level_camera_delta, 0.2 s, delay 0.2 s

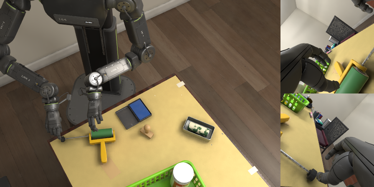R -347 1294 591, 9 94 -33, 11 -34 -93, 21, tips 12 16 104, 12 62 105, 6 36 62, -8 34 56, -18 33 50. L -182 1269 622, 25 84 -48, 15 46 88, 44, tips 12 -11 105, 20 -68 105, 5 -68 106, -9 -34 55, -18 -33 49. Base. Camera 2107, 1 85 53, 100 -1 0

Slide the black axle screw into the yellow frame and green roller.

R500500500500500500500t500500500i500499500m500500500r500500500l500500500 L509495472515559481501t500500500i500500500m500500500r500500499l500500500 B500500500
